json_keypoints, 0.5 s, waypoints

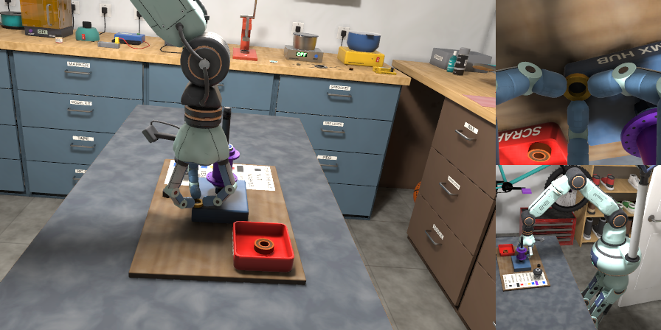R 526 38 903, 0 0 -100, 64 77 0, 19, tips 0 -19 132, 15 8 132, -14 8 132. Base. Camera 606 -622 1271, 0 92 -40, 99 4 9
{"arm": {"points": [526.5, 37.2, 1022.5, 513.8, 22.9, 902.5, 538.6, 52.5, 902.5], "thumb": [0.0, -19.0, 131.8], "index": [15.2, 8.4, 132.2], "middle": [-13.6, 7.5, 131.9]}, "base": [0.0, 0.0, 0.000]}

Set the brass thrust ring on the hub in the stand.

{"arm": {"points": [537.3, 51.3, 1193.6, 529.3, 42.7, 1073.6, 544.5, 60.8, 1073.6], "thumb": [0.0, -16.6, 130.1], "index": [12.2, 5.4, 129.2], "middle": [-11.5, 5.5, 130.8]}}
